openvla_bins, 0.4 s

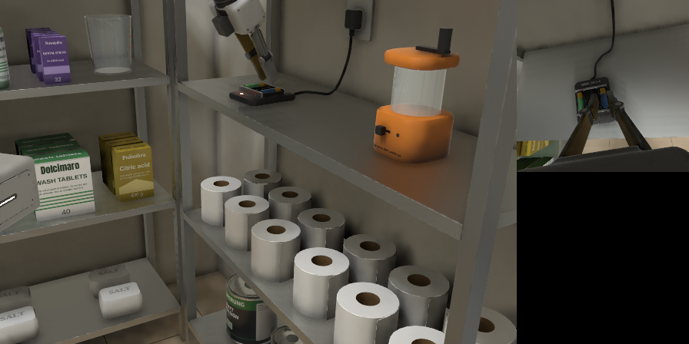R 18 -210 1136, 40 68 62, 58 33 -74, 21. Camera 280, 1 -93 -36

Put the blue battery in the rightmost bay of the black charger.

88 122 92 119 118 148 71
